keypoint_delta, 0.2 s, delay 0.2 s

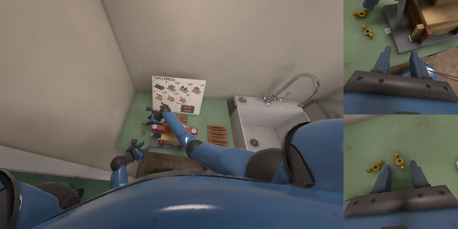R -186 805 443, -64 76 10, 15 0 99, 44. L -175 763 229, 37 70 60, 85 1 -53, 44. Base. Camera 870, 0 85 53, 100 0 0

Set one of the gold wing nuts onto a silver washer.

R492513494498498502499498502 L500500500 B500500500
